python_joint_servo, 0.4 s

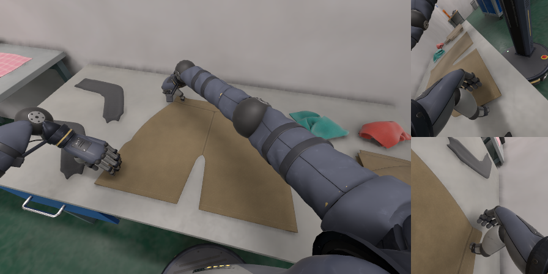R joints 72 -4 -61 25 55 -44 -31, 776 -18 831, 26 -22 -94, 64 76 0, 52, tips 15 14 124, 21 80 126, 4 80 125, -12 81 122, -27 83 109. L joints 49 52 -54 88 106 -89 -87, 464 254 829, -2 -4 -100, 42 91 -4, 52, tips 15 -14 124, 21 -80 126, 4 -81 125, -12 -81 122, -27 -83 109. Torso joints 652. Base. Head -12 52. Camera 124 -15 1356, 60 -13 -79, -21 -98 0
right.servo_j([1.249, -0.075, -1.064, 0.433, 0.956, -0.765, -0.536])
right.gripper.move(0.052)
right.move_thumb(0.015, 0.014, 0.124)
right.move_index(0.021, 0.080, 0.126)
right.move_middle(0.004, 0.080, 0.125)
right.move_ring(-0.012, 0.081, 0.122)
right.move_little(-0.027, 0.083, 0.109)
left.servo_j([0.861, 0.913, -0.935, 1.533, 1.847, -1.556, -1.524])
left.gripper.move(0.052)
left.move_thumb(0.015, -0.014, 0.124)
left.move_index(0.021, -0.080, 0.126)
left.move_middle(0.004, -0.081, 0.125)
left.move_ring(-0.012, -0.081, 0.122)
left.move_little(-0.027, -0.083, 0.109)
torso.move(0.652)
base.move(0.000, 0.000, 0.000)
head.move(-0.209, 0.907)

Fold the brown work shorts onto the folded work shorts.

right.servo_j([1.249, -0.089, -1.089, 0.389, 0.995, -0.733, -0.562])
right.move_thumb(0.015, 0.013, 0.124)
left.servo_j([0.851, 0.907, -0.937, 1.520, 1.846, -1.549, -1.538])
left.move_thumb(0.015, -0.013, 0.124)
head.move(-0.207, 0.906)
